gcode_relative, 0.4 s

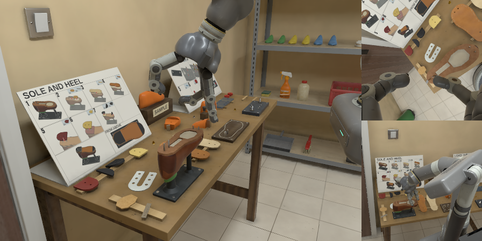R 561 64 265, 53 5 -84, -74 -45 -49, 42, tips 0 -34 158, 30 124 158, 0 31 160, -30 122 159. Base. Camera 327 727 471, 28 -89 -36, -96 -29 -2

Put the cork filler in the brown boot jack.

G91 G1 X2.3 Y7.2 Z-4.2 A0.7 B1.2 C-1.4 S42.7
